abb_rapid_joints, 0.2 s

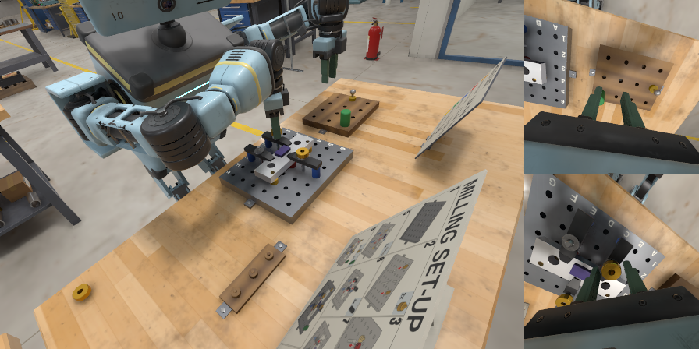R joints 123 -3 -82 101 -85 96 -122, 355 98 102, 0 0 -100, -73 69 0, 42. L joints 143 74 -91 125 -72 104 -126, 379 343 168, -1 0 -100, -2 100 0, 34. Torso joints 368. Base. Camera 812 -376 508, -58 49 -65, 73 66 -15
T_ROB_R: MoveAbsJ [123.3,-2.8,-82.5,100.9,-85.2,96.3,-122.4], vmax, fine, tool0;
T_ROB_R: g_MoveTo 42.2;
T_ROB_L: MoveAbsJ [142.8,74.1,-90.7,125.4,-71.5,104.1,-125.6], vmax, fine, tool0;
T_ROB_L: g_MoveTo 34.1;
Set_torso [367.7];
Set_base [0.0,0.0,0.0];

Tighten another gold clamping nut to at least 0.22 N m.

T_ROB_R: MoveAbsJ [122.8,-3.0,-82.0,100.9,-85.7,97.1,-142.0], vmax, fine, tool0;
